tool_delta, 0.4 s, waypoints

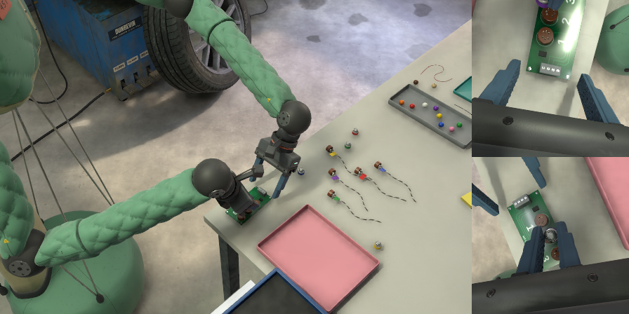R 12 1079 788, 41 86 31, 50 7 -86, 17. L 51 1108 863, -35 87 -36, -72 0 70, 72. Camera 1141, -2 75 66, 100 2 0

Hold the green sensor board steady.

R497500501501500499483 L499500518500500500501
